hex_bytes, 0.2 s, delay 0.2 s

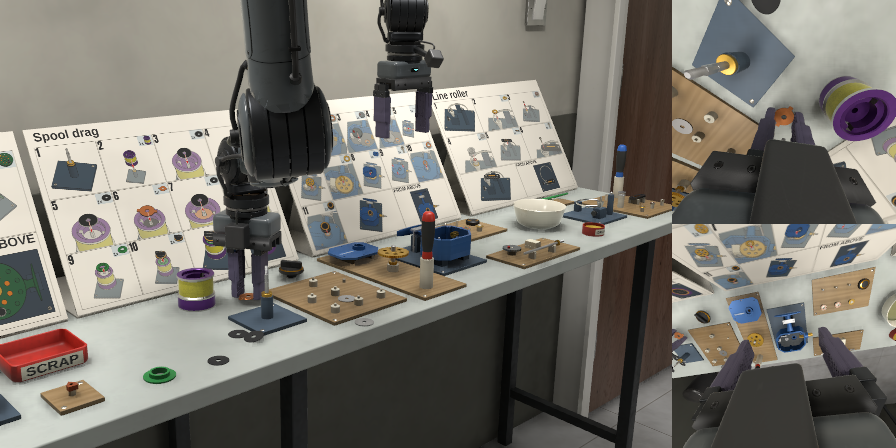R 124 221 1460, 0 100 0, 75 0 66, 94. L -136 434 1180, 0 100 -2, -95 1 32, 26. Camera 1254, 0 27 96, 100 0 0

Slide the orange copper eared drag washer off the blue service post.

7FF8008008008008000008017FF8008008008008FD
